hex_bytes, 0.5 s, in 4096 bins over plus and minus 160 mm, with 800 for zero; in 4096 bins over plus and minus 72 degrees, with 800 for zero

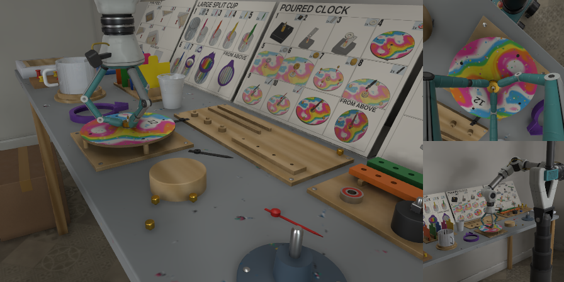R -171 269 662, 0 100 0, -64 0 77, 19, tips 0 -16 166, 14 8 166, -14 8 166. Camera 284, 0 39 92, 100 0 0

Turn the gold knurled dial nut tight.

8007FD7F3805809455DB38007AF81E86183E82879F844825
